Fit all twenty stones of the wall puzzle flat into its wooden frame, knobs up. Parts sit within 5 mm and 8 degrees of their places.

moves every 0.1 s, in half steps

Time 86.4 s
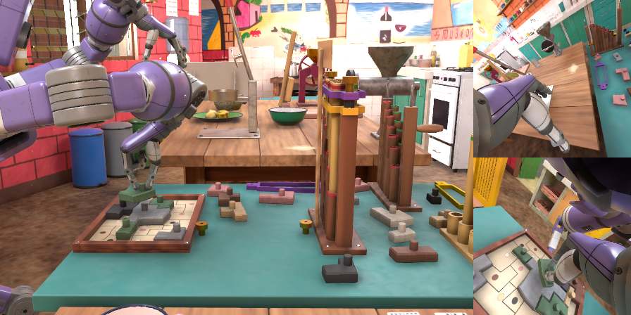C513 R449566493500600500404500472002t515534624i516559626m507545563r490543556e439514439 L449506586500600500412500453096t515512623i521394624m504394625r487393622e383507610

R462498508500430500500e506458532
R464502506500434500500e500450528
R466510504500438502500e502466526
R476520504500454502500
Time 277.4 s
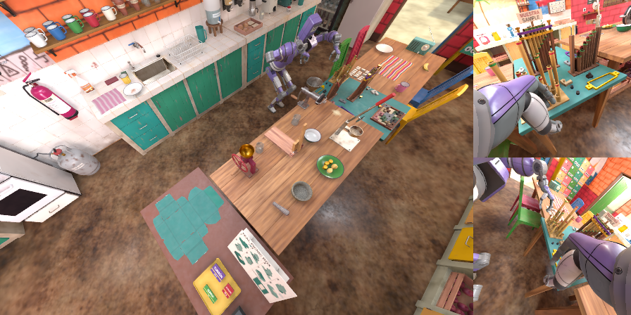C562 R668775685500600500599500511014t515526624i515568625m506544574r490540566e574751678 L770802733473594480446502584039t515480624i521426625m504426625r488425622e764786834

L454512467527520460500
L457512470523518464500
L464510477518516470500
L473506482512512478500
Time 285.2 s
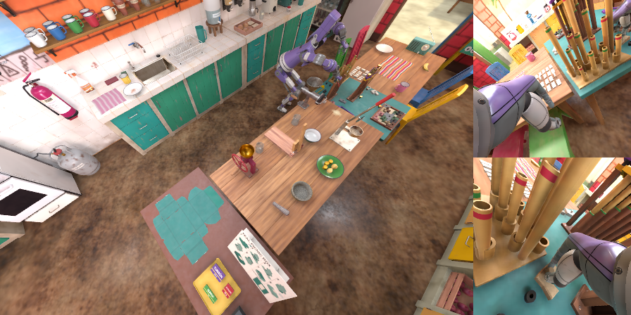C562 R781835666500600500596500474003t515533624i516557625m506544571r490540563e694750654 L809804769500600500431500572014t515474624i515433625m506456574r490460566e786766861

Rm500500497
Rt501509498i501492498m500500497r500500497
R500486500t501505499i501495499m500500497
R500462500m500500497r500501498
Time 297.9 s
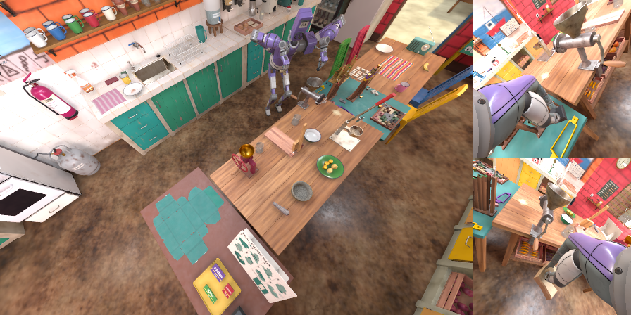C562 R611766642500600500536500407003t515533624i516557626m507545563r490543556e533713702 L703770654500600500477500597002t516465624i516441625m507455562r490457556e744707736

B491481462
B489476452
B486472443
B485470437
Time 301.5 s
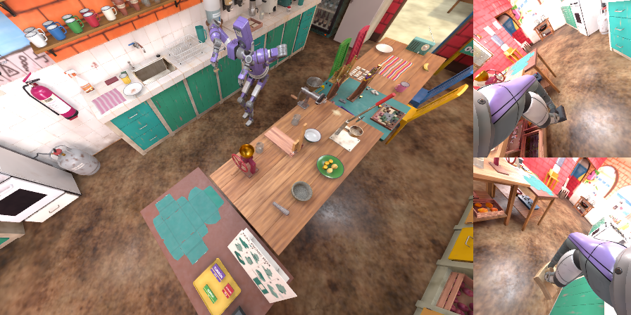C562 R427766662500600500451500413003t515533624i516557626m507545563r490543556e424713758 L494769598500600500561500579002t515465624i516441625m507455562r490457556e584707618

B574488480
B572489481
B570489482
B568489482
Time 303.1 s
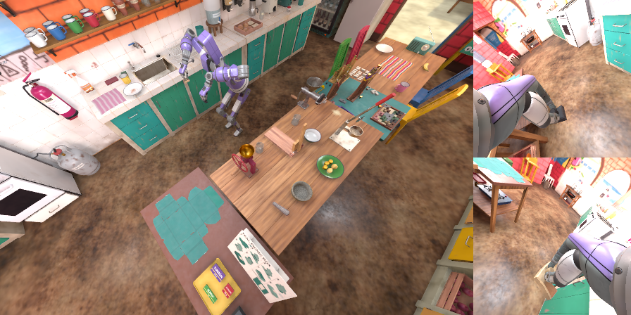C562 R353766624500600500438500422003t515533624i516557626m507545563r490543556e366713719 L410769550500600500572500569002t515465624i516441625m507455562r490457556e502707555

B502500499
B504500500
B508500500
B512501500
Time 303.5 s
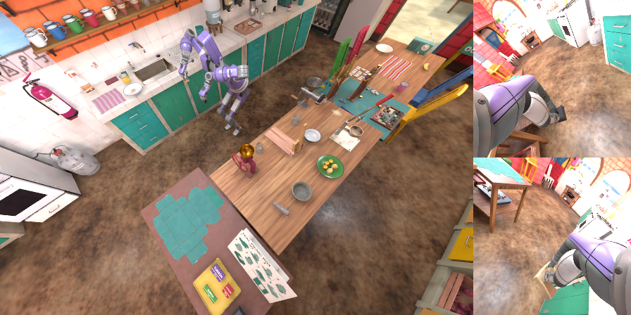C562 R352766623500600500438500422003t515533624i516557626m507545563r490543556e365713718 L408769549500600500573500569002t515465624i516441625m507455562r490457556e500707554

B516501500
B520500500
B524500500
B528501500
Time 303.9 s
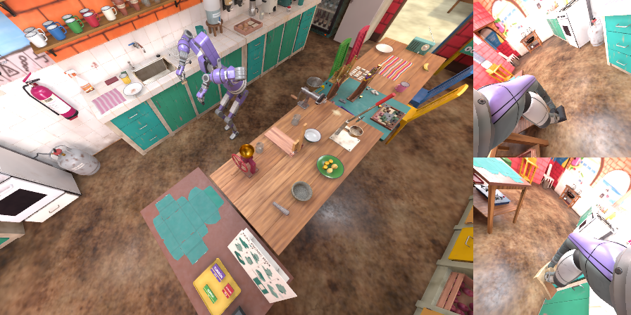C562 R346766617500600500438500422003t515533624i516557626m507545563r490543556e359713712 L403769543500600500573500569002t515465624i516441625m507455562r490457556e495707548

B531501500
B534501500
B538501500
B542501500
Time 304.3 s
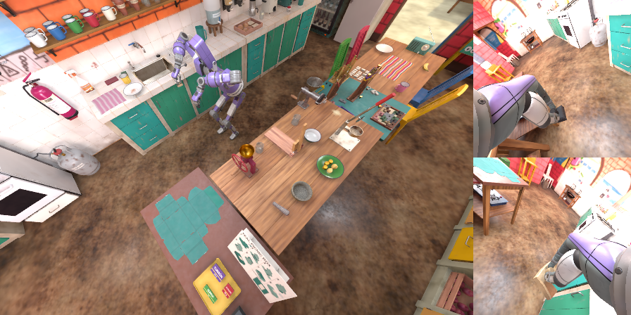C562 R336766607500600500438500422003t515533624i516557626m507545563r490543556e349713702 L393769533500600500573500569002t515465624i516441625m507455562r490457556e484707538

B545501500
Lt502488496 B547501500
B551501500
B553501500
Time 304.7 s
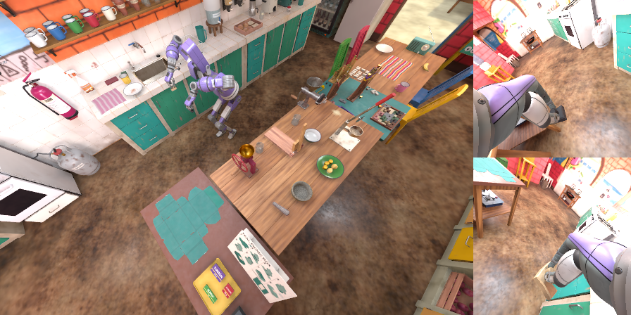C562 R322766593500600500438500422003t515533624i516557626m507545563r490543556e335713688 L378769519500600500573500569002t515465624i516441625m507455562r490457556e470707524

B556501500
B560501500
B562501500
B564502500
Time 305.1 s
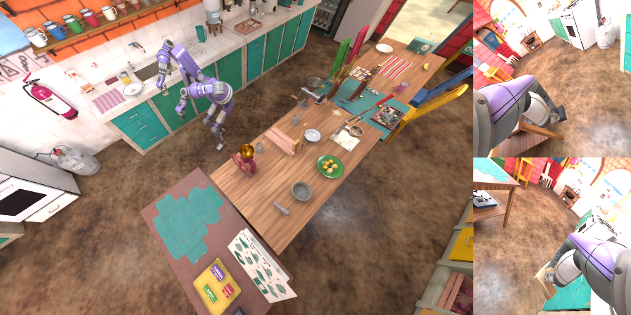C562 R306766578500600500438500422003t515533624i516557626m507545563r490543556e317713670 L363769504500600500573500569002t515465624i516441625m507455562r490457556e452707506

B565502500
B567502500
B570501501
B573501501
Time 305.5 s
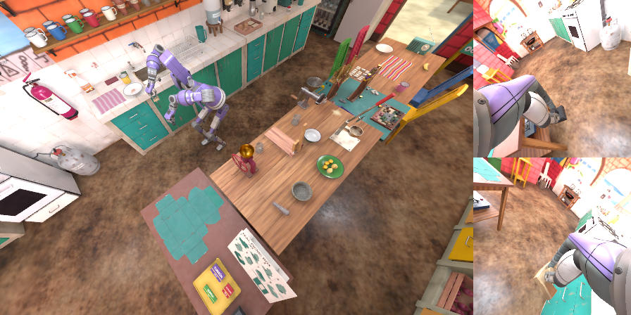C562 R284766555500600500438500422003t515533624i516557626m507545563r490543556e296713650 L340769481499600500572501569002t515465624i516441625m507455562r490457556e432707486

B573502500
B574502500
B576502500
B576501500
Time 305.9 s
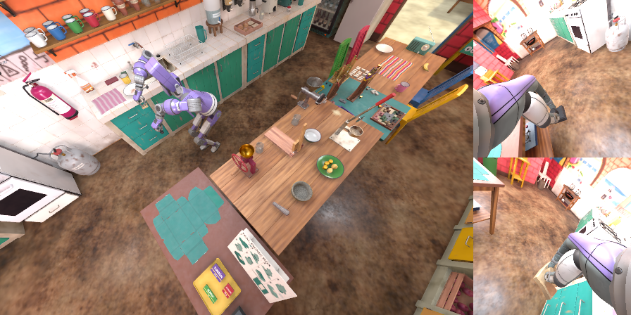C562 R261766532500600500438500422003t515533624i516557626m507545563r490543556e274713627 L318769458500600500572500569002t515465624i516441625m507455562r490457556e410707464

B577501500
B578502500
B577502500
B577502500
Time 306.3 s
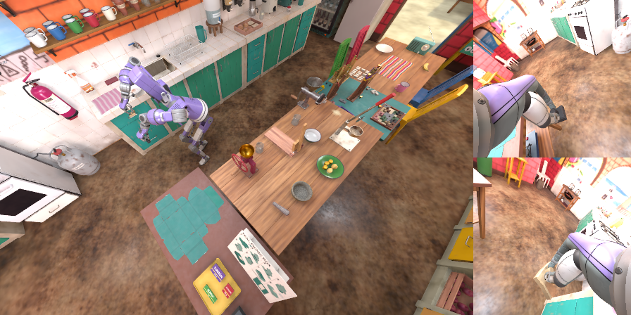C562 R238766509500600500438500422003t515533624i516557626m507545563r490543556e251713604 L294770435500600500572500569002t515465624i516441625m507455562r490457556e386707441

B579502500
B579502500
B577502500
B576502501
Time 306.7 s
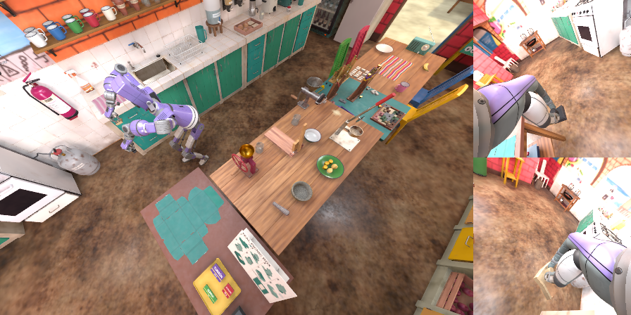C562 R217766488500600500438500422003t515533624i516557626m507545563r490543556e227713581 L273770414500600500572500569002t515465624i516441625m507455562r490457556e363707417

B576502501
B576501500
B575501500
B571501500
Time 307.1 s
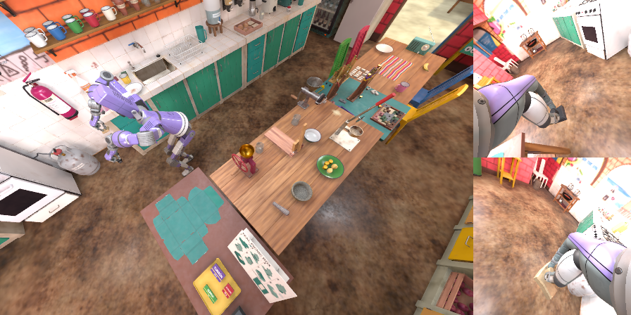C562 R191766462500600500438500422003t515533624i516557626m507545563r490543556e204713558 L247770389500600500572500569002t515465624i516441625m507455562r490457556e340707395

B570502500
B569502500
B567502500
B565501500
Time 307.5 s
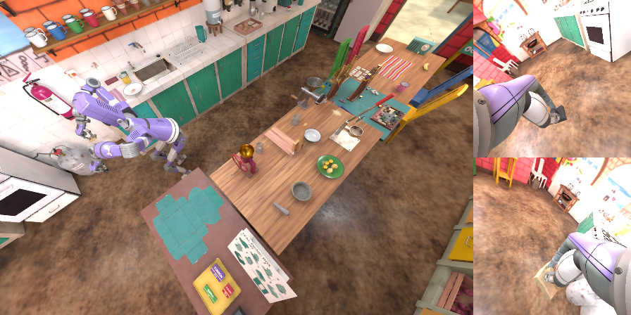C562 R173766444500600500438500422003t515533624i516557626m507545563r490543556e183713537 L230769370500600500572500569002t515465624i516441625m507455562r490457556e319707374

B562501500
B560501500
B558502500
B555502500
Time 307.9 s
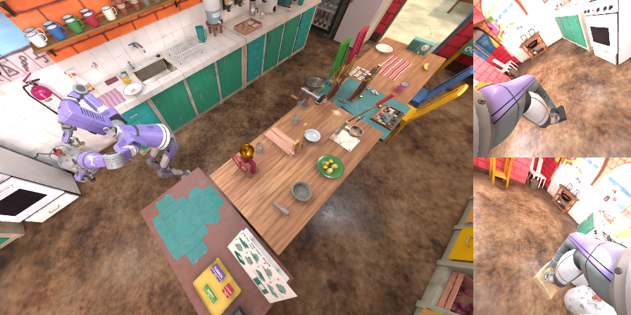C562 R152766424500600500438500422003t515533624i516557626m507545563r490543556e165713519 L209769350500600500572500569002t515465624i516441625m507455562r490457556e301707356

B553501500
B549501500
B547501500
B542501500
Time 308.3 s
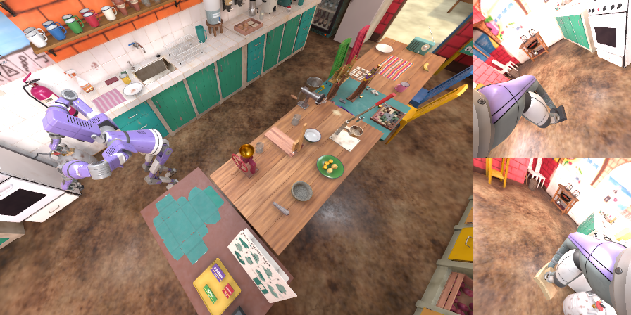C562 R137766409500600500438500422003t515533624i516557626m507545563r490543556e150713504 L193769335500600500572500569002t515465624i516441625m507455562r490457556e286707340

Rt503513496 B539501501
B536501501
B532501500
B529500500
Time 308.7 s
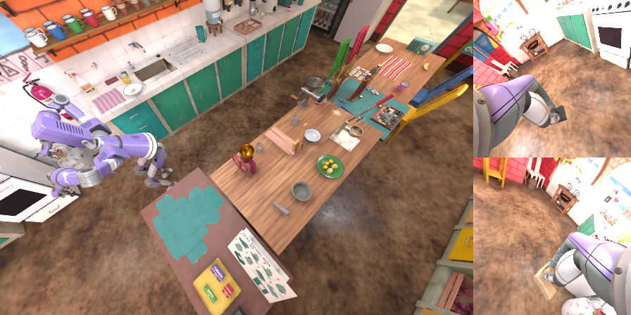C562 R126766397500600500438500422003t516533624i516557626m507545563r490543556e139713493 L183770324500600500572500569002t515465624i516441625m507455562r490457556e275707330

B526500500
B522500500
B518501500
B513501500
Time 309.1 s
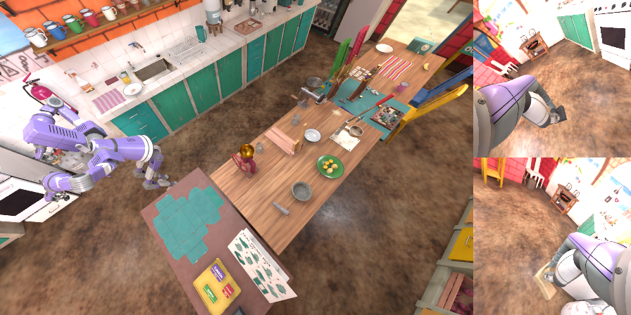C562 R119766391500600500438500422003t516533624i516557626m507545563r490543556e132713486 L176770317500600500572500569002t515465624i516441625m507455562r490457556e268707323

B510500500
B506500500
hold
B502500501
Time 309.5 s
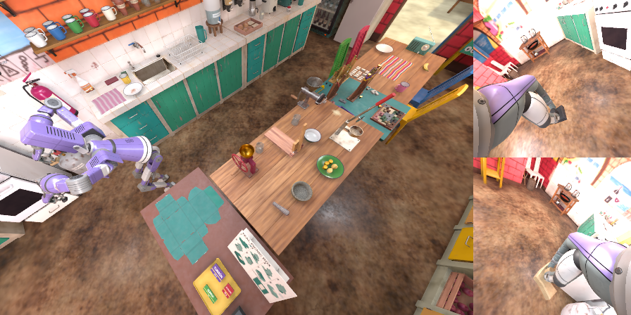C562 R117766389500600500438500422003t516533624i516557626m507545563r490543556e130713484 L174770315500600500572500569002t515465624i516441625m507455562r490457556e266707321

B506500504
B511500508
B515501511
B519501514
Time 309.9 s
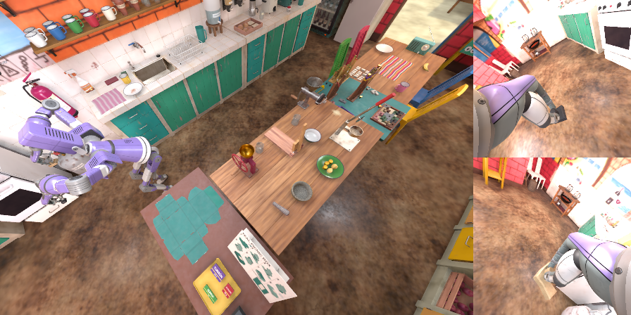C562 R116766385500600500439500421003t516533624i516557626m507545563r490543556e126713479 L174769312500600500571500570002t515465624i516441625m507455562r490457556e266707319

B523501516
B526501519
B530502522
Rt501513496 B535502525
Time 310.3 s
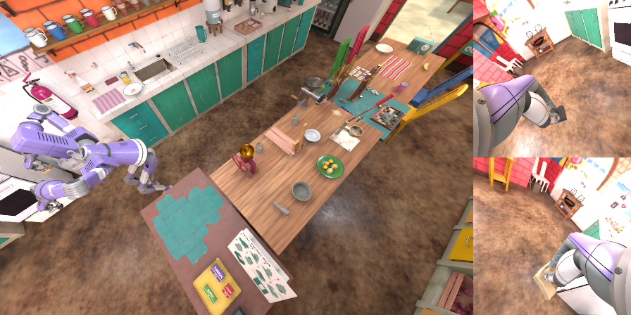C562 R111766370500600500444500417003t516533624i516557626m507545563r490543556e116713465 L173769301500600500567500574002t515465624i516441625m507455562r490457556e264707313

B538502528
B542502531
B545503533
B548503535
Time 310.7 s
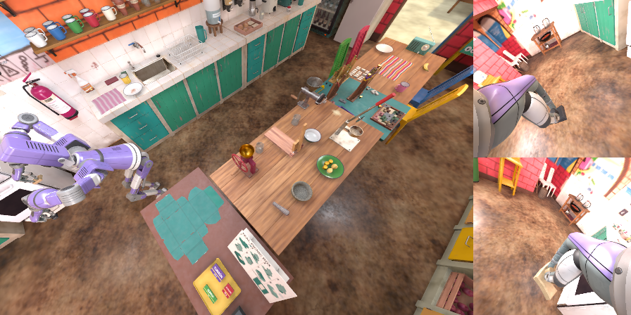C562 R104766347500600500452500412003t515533624i516557626m507545563r490543556e101713442 L172769283500600500560500580002t515465624i516441625m507455562r490457556e262707304

B551504537
B555504540
B557504542
B561504545
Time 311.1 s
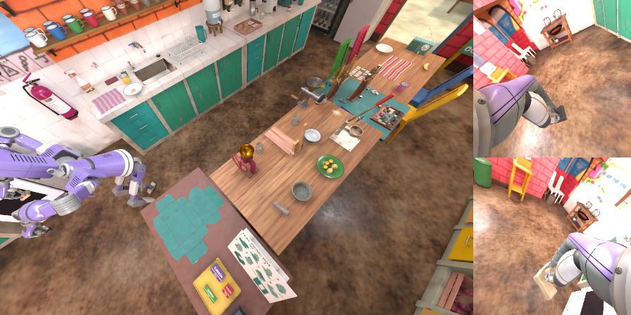C562 R099766315500600500462500407003t515533624i516557626m507545563r490543556e084713410 L174769260500600500550501587002t515465624i516441625m507455562r490457556e261707291

B562504545
B565505547
B568506550
B569506551
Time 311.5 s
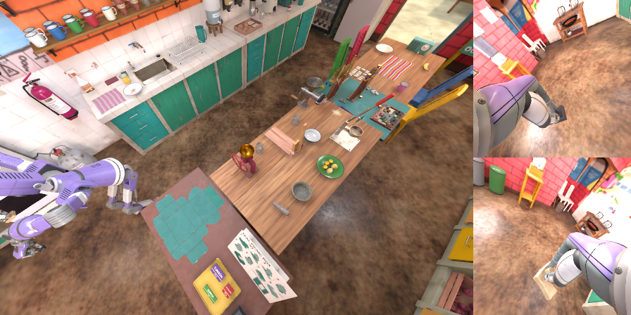C562 R097766278500600500475500403003t515533624i516557626m507545563r490543556e070713370 L179769234500600500538500593002t515465624i516441625m507455562r490457556e261707277

B572506553
B572505553
B573506553
B575506554
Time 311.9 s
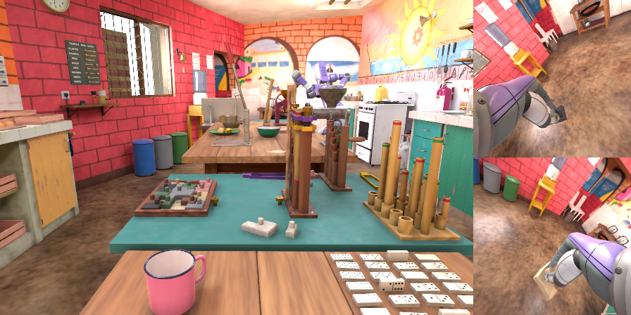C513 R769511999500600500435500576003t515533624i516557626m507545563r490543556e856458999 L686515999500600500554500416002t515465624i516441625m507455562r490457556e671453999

B577506556
B578506557
L498502502498500500500 B577507557
B577507556
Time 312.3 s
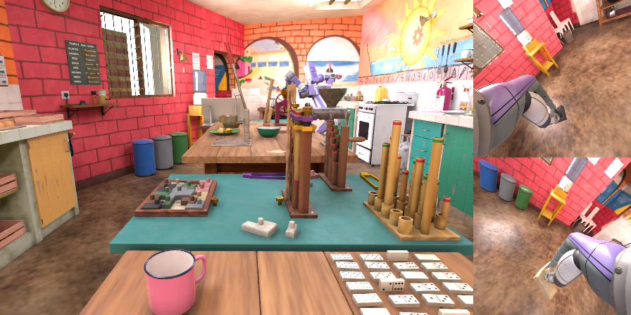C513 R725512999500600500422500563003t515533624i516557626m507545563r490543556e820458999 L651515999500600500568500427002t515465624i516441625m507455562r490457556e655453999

B579507558
B579507558
B576506556
B575506555
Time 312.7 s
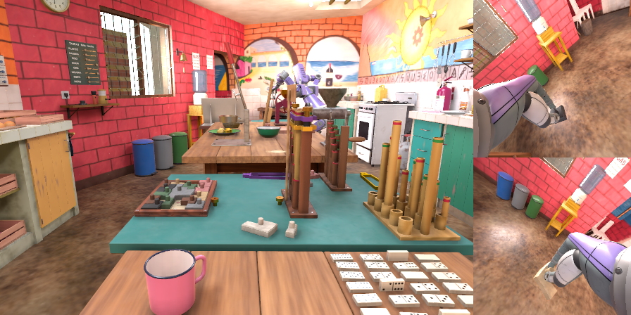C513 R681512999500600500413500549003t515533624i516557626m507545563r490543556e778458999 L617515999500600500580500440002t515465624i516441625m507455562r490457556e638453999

B576506556
B575506554
B573506553
B571506552
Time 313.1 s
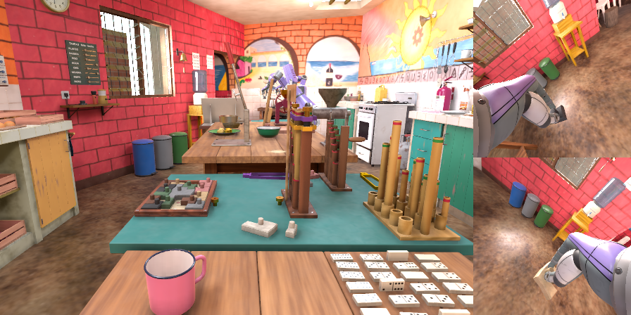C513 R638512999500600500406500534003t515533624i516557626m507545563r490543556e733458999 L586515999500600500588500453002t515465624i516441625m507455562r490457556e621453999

L504496496 B570506552
B567505549
B567505549
B563504546
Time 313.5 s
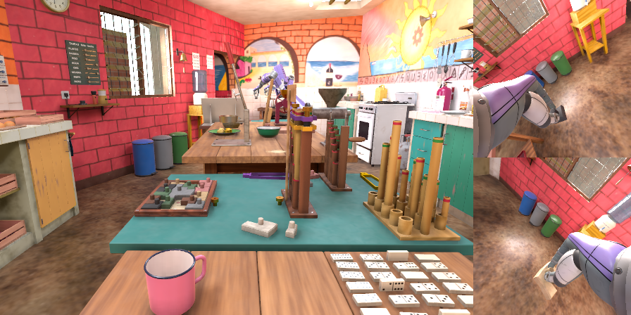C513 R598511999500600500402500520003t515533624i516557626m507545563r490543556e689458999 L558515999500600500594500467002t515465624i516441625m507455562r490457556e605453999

B561504545
B558504543
B555504540
B553504538
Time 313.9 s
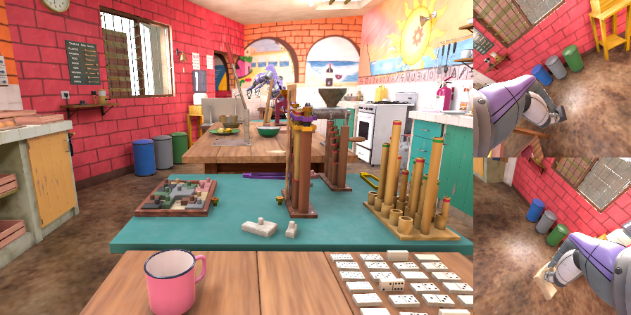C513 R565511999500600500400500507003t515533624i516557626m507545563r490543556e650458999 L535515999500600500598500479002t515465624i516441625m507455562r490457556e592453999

B550504536
B546503533
B543502531
B539502529
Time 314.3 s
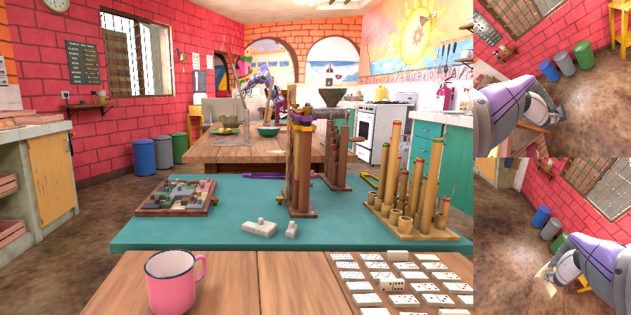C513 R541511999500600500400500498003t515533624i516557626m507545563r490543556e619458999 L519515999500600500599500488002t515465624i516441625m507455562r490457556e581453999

B535502526
B531502523
B527501520
B524501518
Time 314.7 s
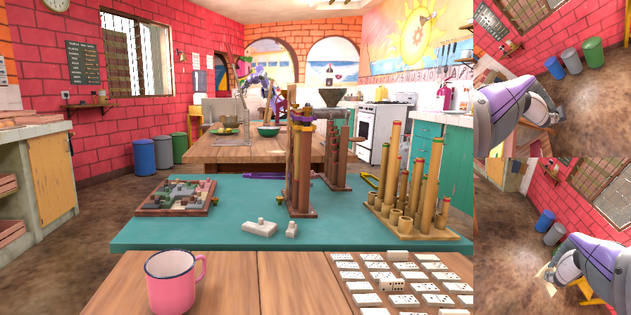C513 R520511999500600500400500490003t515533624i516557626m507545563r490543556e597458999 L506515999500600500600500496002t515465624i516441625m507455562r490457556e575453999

B520501514
B516501511
B511500508
B507500505
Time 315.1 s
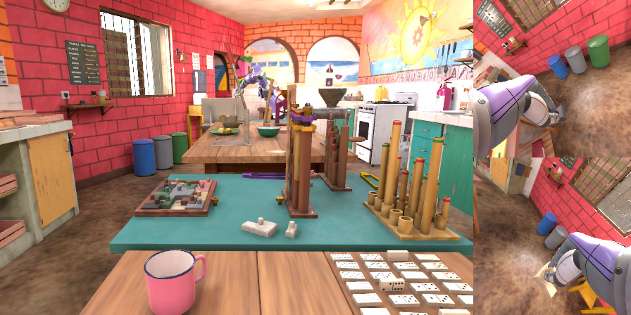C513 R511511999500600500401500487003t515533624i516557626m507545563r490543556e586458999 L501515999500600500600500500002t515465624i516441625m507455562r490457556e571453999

hold
B504500501
B508500501
B515500500
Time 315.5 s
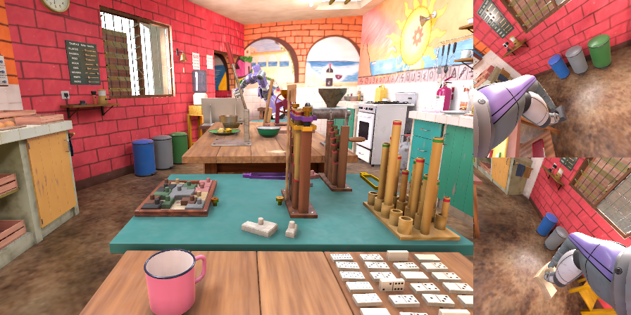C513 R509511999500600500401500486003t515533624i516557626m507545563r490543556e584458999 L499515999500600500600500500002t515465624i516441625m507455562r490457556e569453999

B523500500
B530500500
B536500500
B542500500
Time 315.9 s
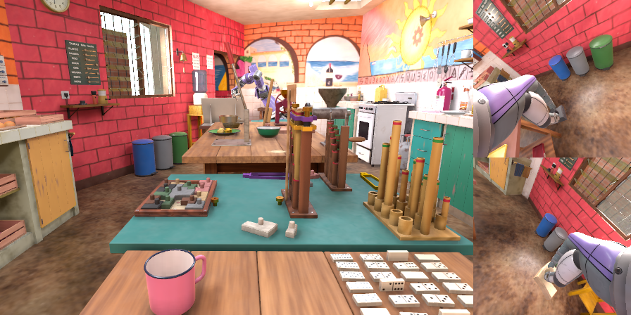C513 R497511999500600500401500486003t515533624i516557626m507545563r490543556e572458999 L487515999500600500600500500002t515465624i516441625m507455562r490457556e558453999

B547500501
B553500501
B556500500
B562500500
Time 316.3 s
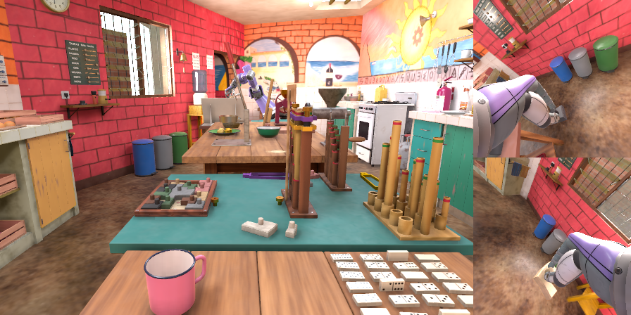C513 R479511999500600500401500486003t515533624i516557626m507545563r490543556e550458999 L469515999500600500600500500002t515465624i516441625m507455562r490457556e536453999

B564500501
B568500501
B570500500
B573500500
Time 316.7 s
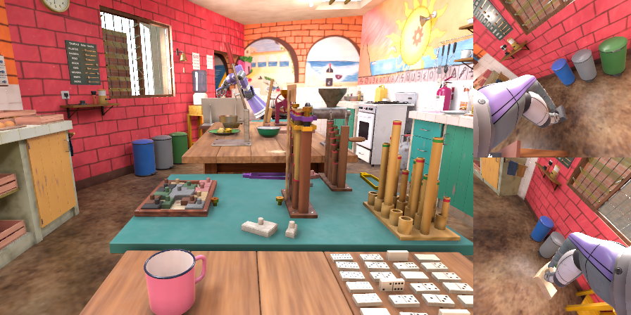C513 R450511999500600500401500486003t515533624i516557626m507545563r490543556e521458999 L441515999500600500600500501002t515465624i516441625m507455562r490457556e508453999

B575500501
B575500501
B573500500
B573500500
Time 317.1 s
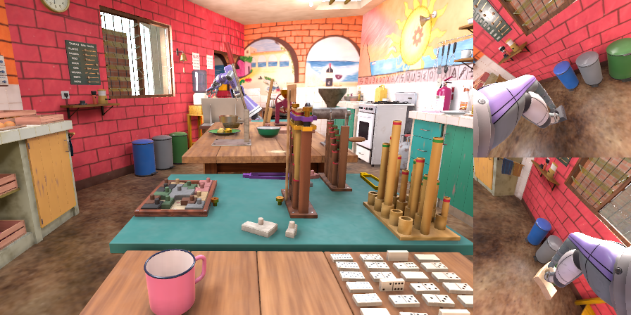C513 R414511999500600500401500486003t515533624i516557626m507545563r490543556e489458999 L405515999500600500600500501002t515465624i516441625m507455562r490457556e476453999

B572500501
B571500501
B567500501
B566500500
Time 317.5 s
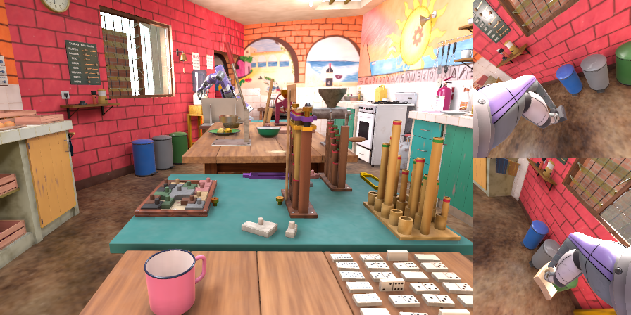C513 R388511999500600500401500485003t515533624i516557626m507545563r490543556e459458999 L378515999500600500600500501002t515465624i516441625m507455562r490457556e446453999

B560500500
B556500500
B551500501
B546500501
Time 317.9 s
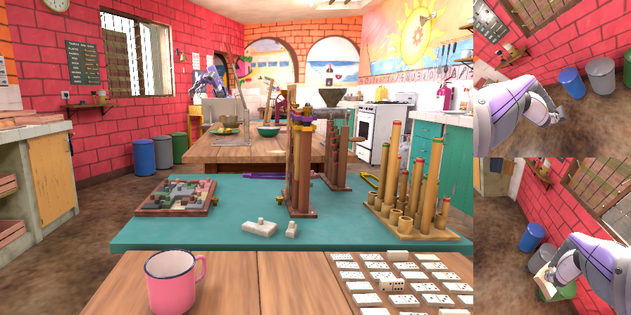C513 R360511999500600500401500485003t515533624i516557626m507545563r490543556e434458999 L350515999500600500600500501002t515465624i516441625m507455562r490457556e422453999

B541500500
B534500500
B529500500
B522500500
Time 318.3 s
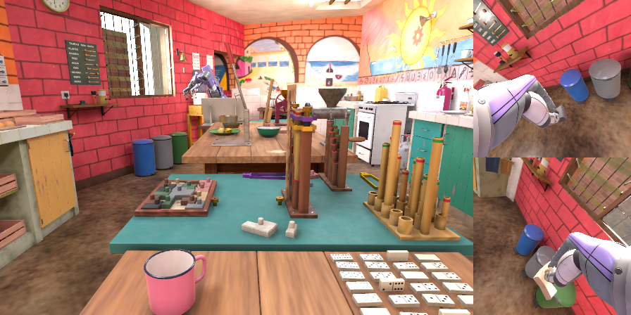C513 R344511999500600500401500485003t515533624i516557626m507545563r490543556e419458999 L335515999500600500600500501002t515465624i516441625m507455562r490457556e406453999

B516500500
B508500500
B504500501
B503501503
